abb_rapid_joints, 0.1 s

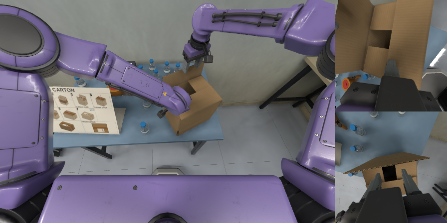R joints 128 18 46 80 -27 -78 35, 590 -109 347, 12 6 -99, 47 -88 0, 56. L joints 124 4 55 114 -97 -56 69, 461 -69 254, 55 -20 -81, -79 -42 -43, 0. Torso joints 838. Base. Head 0 60. Camera 116 0 757, 50 0 -87, 0 -100 0
T_ROB_R: MoveAbsJ [128.1,18.2,46.4,79.7,-27.3,-77.7,35.2], vmax, fine, tool0;
T_ROB_R: g_MoveTo 56.0;
T_ROB_L: MoveAbsJ [124.5,3.6,55.1,113.8,-97.2,-55.8,69.0], vmax, fine, tool0;
T_ROB_L: g_MoveTo 0.0;
Set_torso [838.2];
Set_base [0.0,0.0,0.0];
Set_head [0.0,60.1];

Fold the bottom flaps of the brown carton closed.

T_ROB_R: MoveAbsJ [125.8,15.3,47.8,72.5,-27.3,-76.8,32.8], vmax, fine, tool0;
T_ROB_L: MoveAbsJ [122.9,3.3,54.6,113.2,-98.5,-55.8,69.5], vmax, fine, tool0;
T_ROB_L: g_MoveTo 0.3;
Set_torso [837.2];
